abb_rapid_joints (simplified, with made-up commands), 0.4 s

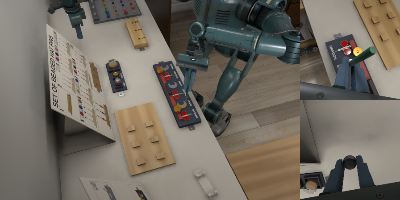R joints 109 46 -104 60 -79 95 -143, 565 -390 118, 1 0 -100, -41 -91 0, 24. L joints 112 38 -103 118 -109 93 -74, 482 171 115, 53 27 -81, 46 -89 0, 7. Torso joints 248. Base. Camera 1025 535 843, -43 -45 -78, -70 72 -3
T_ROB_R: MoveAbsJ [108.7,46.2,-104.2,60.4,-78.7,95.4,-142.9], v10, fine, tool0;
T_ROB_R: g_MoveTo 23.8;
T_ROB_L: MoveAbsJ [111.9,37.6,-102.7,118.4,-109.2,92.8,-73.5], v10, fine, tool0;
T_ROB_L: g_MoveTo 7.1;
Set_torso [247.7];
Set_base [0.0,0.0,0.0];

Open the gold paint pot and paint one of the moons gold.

T_ROB_R: MoveAbsJ [108.7,46.2,-104.2,60.3,-78.7,95.3,-143.0], v10, fine, tool0;
T_ROB_R: g_MoveTo 17.7;
T_ROB_L: MoveAbsJ [113.9,36.4,-100.4,116.5,-106.4,93.5,-76.9], v80, fine, tool0;
T_ROB_L: g_MoveTo 0.5;
Set_base [0.0,0.2,0.0];
